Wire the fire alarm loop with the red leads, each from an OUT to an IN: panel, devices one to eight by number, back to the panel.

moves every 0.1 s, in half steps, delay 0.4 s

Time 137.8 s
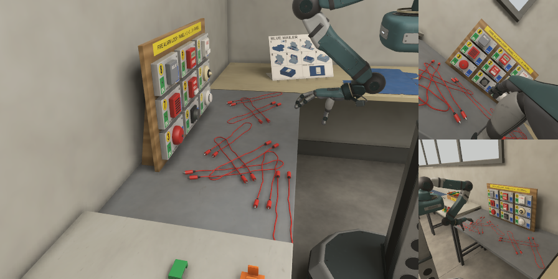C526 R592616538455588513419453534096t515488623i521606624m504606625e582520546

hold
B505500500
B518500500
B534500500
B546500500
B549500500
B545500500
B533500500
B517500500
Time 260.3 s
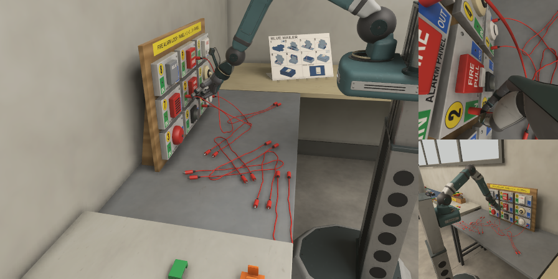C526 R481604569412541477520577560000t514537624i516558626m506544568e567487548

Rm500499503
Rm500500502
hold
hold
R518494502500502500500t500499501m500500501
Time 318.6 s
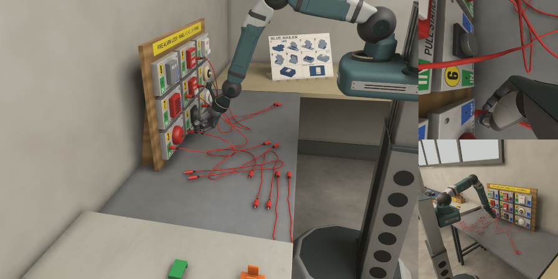C526 R478635552413542475527584548001t515535625i516558626m507545564e554510541

R496500501499504501500
R494500500498504504500i501490497
R494502500499504511500t502511497i502489496
R496502501502502514500t502512497i502487496m500500499
R494500503507492505500t502513496i502486495
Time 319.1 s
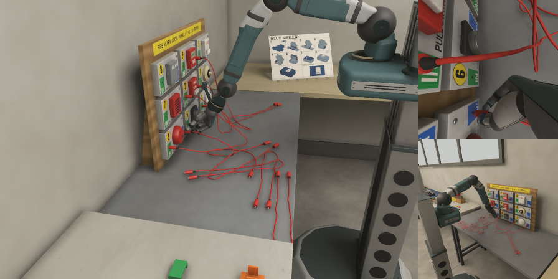C526 R474635552413543475527583548001t515535625i516558626m507545564e554512541

R493496504510484493500t502515496i502485495
R493494504508488488500t502516495i503483494m500501499
R493494504501496486500
R493496501493506490500
R494500500490514498500t503515495
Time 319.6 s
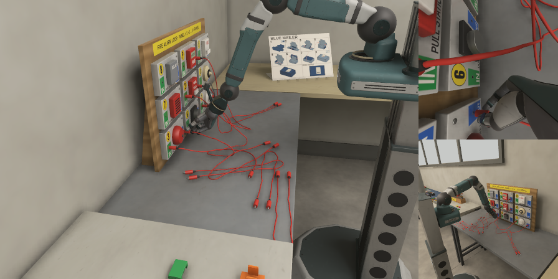C526 R474635553411538475522584550001t514535625i516558626m507545564e554513541

R494502500493512507500
R494502500497508511500
R494504500501502516500
R494502500505496514500
R493498501510488502500
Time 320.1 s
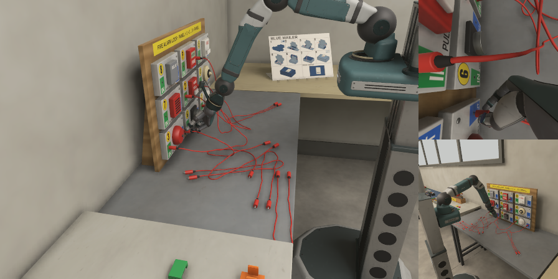C526 R474635553415546474529582549001t513536625i516558626m507546563e554511541

R491494505509484489500
R493494504502494487500
R493496501495506491500
R493500498494508500500
R493502498497506508500t505515495
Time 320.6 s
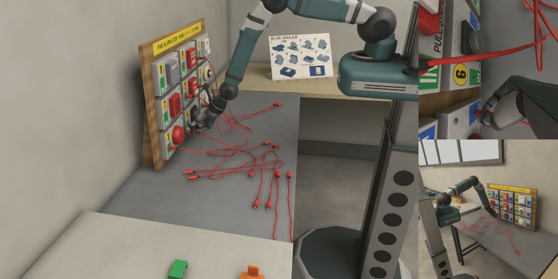C526 R474635553412539474522583551001t514536625i516559626m507546563e554513542

hold
hold
hold
R494500500504498507500
R496500501505496512500
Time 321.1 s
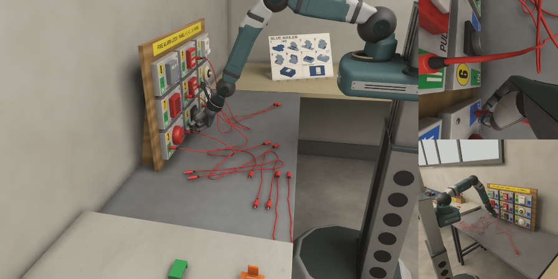C526 R474635553413543475527583549001t513536625i516559626m507546563e554512542

R496500498497506511500
R494500497488516508500
R494498500490510495500
R493494501499498484500
R491494505508486485500
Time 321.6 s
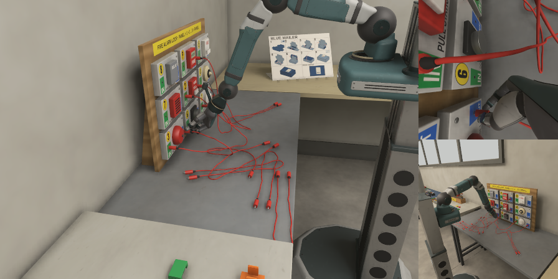C526 R474635553412539474522583551001t515536625i516559626m507546563e554513542

R493496507512482492500
R494500503510488505500
R496502501504498516500
R496504498495510515500
R494504497488516511500
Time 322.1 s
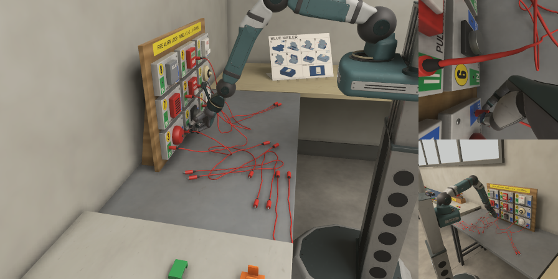C526 R473635553413543475528583548001t515536625i516559626m507546563e554512541

R493500498492510500500
R493496501498502491500
R493496504502496493500
R493498504504494499500
hold
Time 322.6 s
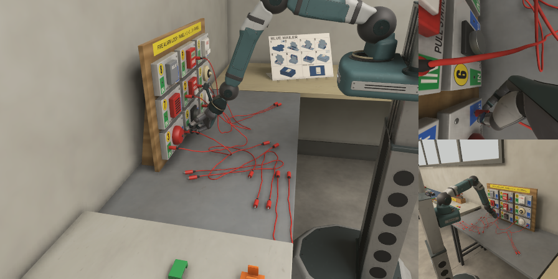C526 R473635553410537477522585548001t515536625i516559626m507546563e553513541

R493498501501498501500
hold
hold
R496500501t502511497i502487496
R497500500t501504499i501496499
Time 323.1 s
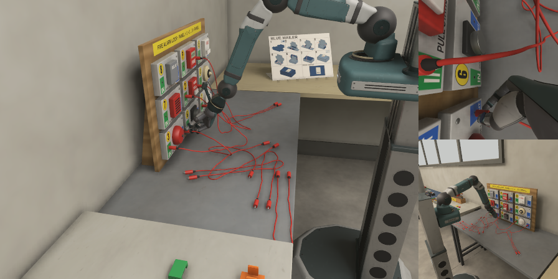C526 R473635553412541475525584549001t515536625i516558626m507546563e554513541

Rt500499500i500501500
R497500500t500497500i500503500
R503506497500500503500t500495500i499505500
R512510495501500507500t500493499i499506499m500498503
R517510492501500510500t500496499i499504499m500499504
R520508492501500510500i500501499m499500506
R514504495501500507500i500499500m499500504
